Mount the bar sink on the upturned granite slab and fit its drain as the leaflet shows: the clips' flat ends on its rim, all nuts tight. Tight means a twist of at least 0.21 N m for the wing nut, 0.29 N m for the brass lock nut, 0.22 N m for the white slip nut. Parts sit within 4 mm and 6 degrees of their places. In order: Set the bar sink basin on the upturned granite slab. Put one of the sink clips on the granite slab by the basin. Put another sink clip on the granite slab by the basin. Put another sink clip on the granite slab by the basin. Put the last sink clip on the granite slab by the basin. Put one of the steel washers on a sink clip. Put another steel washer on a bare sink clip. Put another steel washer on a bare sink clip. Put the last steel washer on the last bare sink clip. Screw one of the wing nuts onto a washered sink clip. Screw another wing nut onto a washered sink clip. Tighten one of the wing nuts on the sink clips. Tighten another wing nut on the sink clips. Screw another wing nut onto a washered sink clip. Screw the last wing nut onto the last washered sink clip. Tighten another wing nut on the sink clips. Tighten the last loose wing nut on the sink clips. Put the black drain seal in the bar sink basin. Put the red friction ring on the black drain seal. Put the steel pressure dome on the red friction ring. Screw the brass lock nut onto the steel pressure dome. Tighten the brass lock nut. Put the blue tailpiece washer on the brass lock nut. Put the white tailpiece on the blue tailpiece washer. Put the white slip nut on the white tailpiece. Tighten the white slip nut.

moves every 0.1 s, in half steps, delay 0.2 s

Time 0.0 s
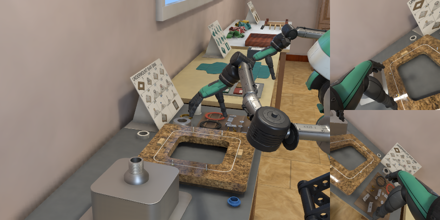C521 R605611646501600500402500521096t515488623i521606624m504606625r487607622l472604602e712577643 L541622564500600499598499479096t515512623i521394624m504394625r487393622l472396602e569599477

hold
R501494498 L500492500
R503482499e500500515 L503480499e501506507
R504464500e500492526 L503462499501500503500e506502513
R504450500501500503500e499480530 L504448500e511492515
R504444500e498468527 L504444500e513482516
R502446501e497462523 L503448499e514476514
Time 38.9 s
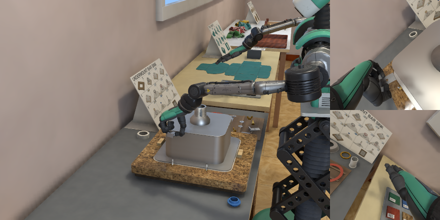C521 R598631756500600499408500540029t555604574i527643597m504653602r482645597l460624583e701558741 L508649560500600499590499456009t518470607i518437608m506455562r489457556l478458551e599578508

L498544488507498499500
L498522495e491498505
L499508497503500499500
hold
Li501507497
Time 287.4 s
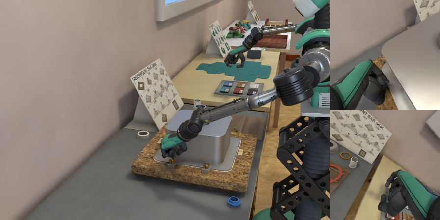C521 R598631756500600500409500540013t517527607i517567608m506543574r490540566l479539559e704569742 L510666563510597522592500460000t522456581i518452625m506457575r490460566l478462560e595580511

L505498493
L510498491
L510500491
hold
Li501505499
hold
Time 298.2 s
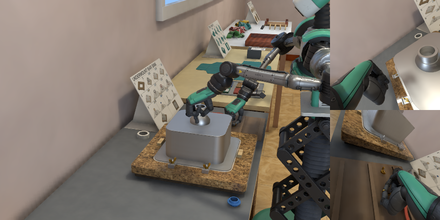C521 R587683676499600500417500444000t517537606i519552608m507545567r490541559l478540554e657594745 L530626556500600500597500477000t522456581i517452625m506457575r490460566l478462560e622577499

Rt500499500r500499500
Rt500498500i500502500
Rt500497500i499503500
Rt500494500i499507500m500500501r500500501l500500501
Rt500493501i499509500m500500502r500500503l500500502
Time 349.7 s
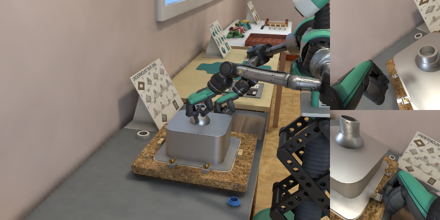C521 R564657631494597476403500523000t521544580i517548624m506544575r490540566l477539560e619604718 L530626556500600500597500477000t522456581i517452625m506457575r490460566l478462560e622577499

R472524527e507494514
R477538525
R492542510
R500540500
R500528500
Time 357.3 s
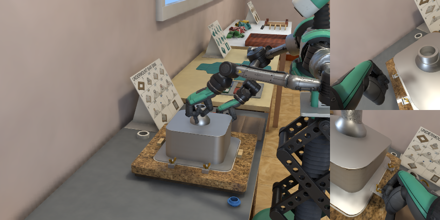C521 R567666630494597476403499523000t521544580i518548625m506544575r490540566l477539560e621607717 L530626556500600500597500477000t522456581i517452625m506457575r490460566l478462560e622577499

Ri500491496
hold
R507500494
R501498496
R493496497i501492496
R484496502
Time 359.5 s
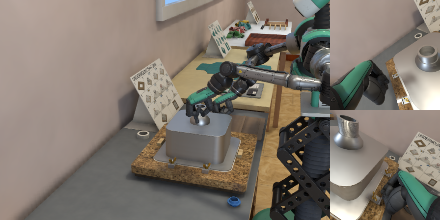C521 R560657631494597476403500523000t521544580i518547624m506544575r490540566l477539560e618602717 L530626556500600500597500477000t522456581i517452625m506457575r490460566l478462560e622577499

R402492523e477480482
R400492524e477482478
R412498521e479490477
R429504517499502502500e484494476
R450510512
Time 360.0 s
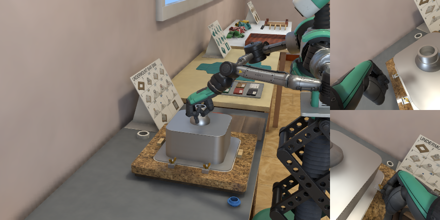C521 R537656636495597476403500522000t521544580i518547624m506544575r490540566l477539560e613598713 L530626556500600500597500477000t522456581i517452625m506457575r490460566l478462560e622577499

R467510508
R485510505
R495504502
hold
hold
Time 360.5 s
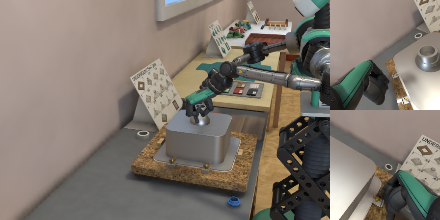C521 R530658638494597476403500523000t521544580i518547624m506544575r490540566l477539560e612599709 L530626556500600500597500477000t522456581i517452625m506457575r490460566l478462560e622577499

hold
R501516496
R502530494500498500500
R505536493
R503526499
R507516505
R508506512
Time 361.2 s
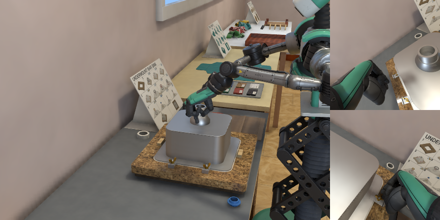C521 R530664638494597476403500522000t521544580i518547624m506544575r490540566l477539560e612602708 L530626556500600500597500477000t522456581i517452625m506457575r490460566l478462560e622577499

R511500515
R514498514
R516498509
R516500504
R513500501i499501500
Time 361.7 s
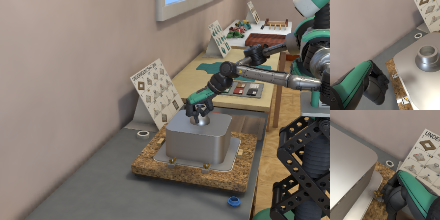C521 R533665640494597476403500522000t521544580i517548624m506544575r490540566l477539560e614602711 L530626556500600500597500477000t522456581i517452625m506457575r490460566l478462560e622577499

R511500500i499500500e499494504
R511500500i500497499
R510500497i501495499
R508502497i501493498
R507500494
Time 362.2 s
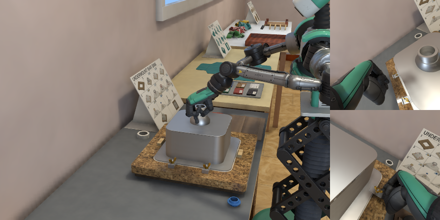C521 R535665640494597476403500522000t521544580i516552626m506544575r490540566l477539560e615602713 L530626556500600500597500477000t522456581i517452625m506457575r490460566l478462560e622577499

R507500494i501495498
R507498494i501495498
R507498494
R506498491i500497499
R506498491500500500500
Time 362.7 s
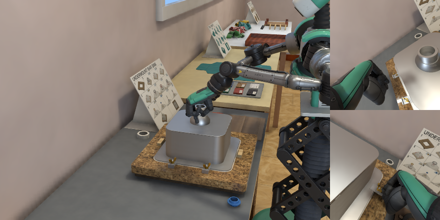C521 R536665640494597476403500522000t521544580i517549625m506544575r490540566l477539560e615602713 L530626556500600500597500477000t522456581i517452625m506457575r490460566l478462560e622577499

R504498491
R504498491i501496499
R502500490
R503498488i501494498
R501498487
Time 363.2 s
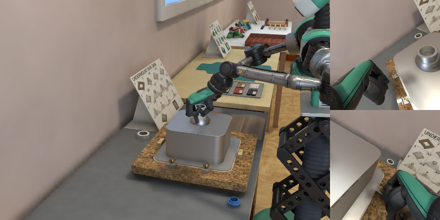C521 R537665638494597476403500523000t521544580i517549625m506544575r490540566l477539560e615603712 L530626556500600500597500477000t522456581i517452625m506457575r490460566l478462560e622577499

R500498485
R496498483i500498499
R491498484
R487498484
R484498487i500499499
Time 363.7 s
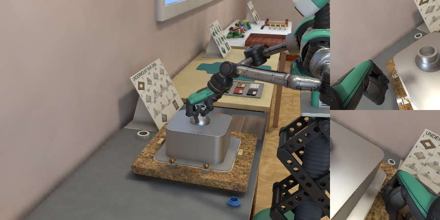C521 R537665635495597476403500523000t521544580i518544623m506544575r490540566l477539560e614603710 L530626556500600500597500477000t522456581i517452625m506457575r490460566l478462560e622577499

R480498490
R479498498
R480498503i500502501
R481498510i499503501
R484500513
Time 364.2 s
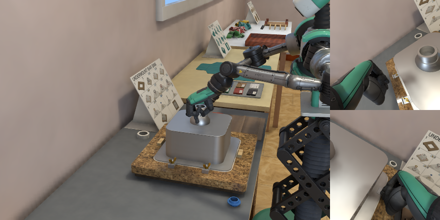C521 R533665633495597476403500522000t521543581i518542623m506544575r490540566l477539560e612603706 L530626556500600500597500477000t522456581i517452625m506457575r490460566l478462560e622577499

R488500519
R491500522i499504501
R497500525i499505502
R500500526e504492517
R506500524i499506502
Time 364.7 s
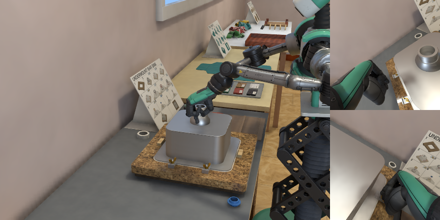C521 R531665636495597476402500522000t521543581i518542623m506544575r490540566l477539560e612603707 L530626556500600500597500477000t522456581i517452625m506457575r490460566l478462560e623577499

R507502525i498508503
R512502524i498509503
R514502523
R514504523i498510503
R513506522i498509502
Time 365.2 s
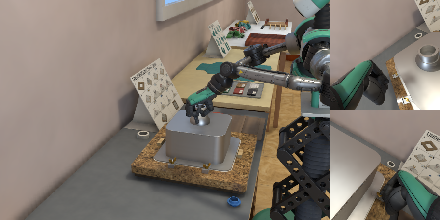C521 R533664637494597475402500521000t521544580i518545624m506544575r490540566l477539560e613602711 L530626555500600500597500477000t522456581i517452625m506457575r490460566l478462560e623577499

R511508522
R510508519
R510508519
R510510517
R509510516i498502500
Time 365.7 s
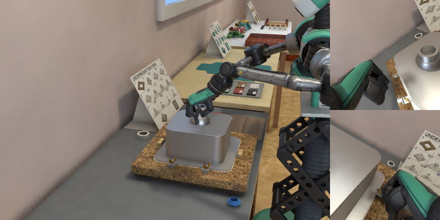C521 R535664637494597475402499521000t521544580i517552626m506544575r490540566l477539560e614602712 L530626555500600500597500477000t522456581i517452625m506457575r490460566l478462560e622577499

R509510515i499500500
R510510513i499499500
R511510511
R511512511i499495499
R510512508i500493498
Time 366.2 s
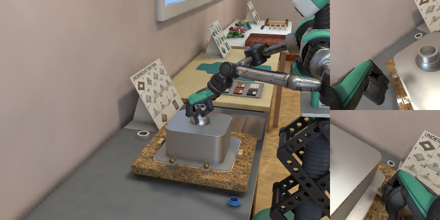C521 R536664637493597475402499522000t521544580i516555627m506544575r490540566l477539560e615602712 L530626556500600500597500477000t522456581i517452625m506457575r490460566l478462560e622577499

R510512506i500492498
R509512504i501492498
R511512500i501490497
R510512497i501489497
R509512495i502488496
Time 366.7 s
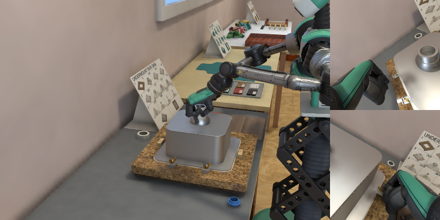C521 R536664637493597476402499522000t521544580i516556627m506544575r490540566l477539560e614603711 L530626556500600500597500476000t522456581i517452625m506457575r490460566l478462560e622577499

R506512490i502487496
R504510484i501489497
R502510479i501489496
R498510478i502487496
R493510480i502488496
